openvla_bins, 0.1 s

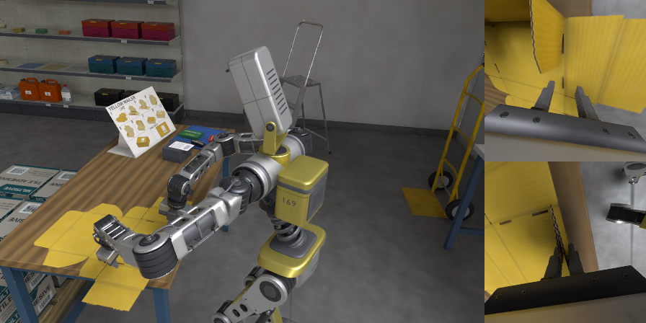R -261 256 1362, -20 84 50, 95 28 -10, 13. L -408 323 1204, -9 63 77, -42 68 -60, 40. Base. Camera 1723, 3 -88 -48

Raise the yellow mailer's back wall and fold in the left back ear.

128 128 128 128 128 128 22 112 131 122 143 126 118 93 128 128 128
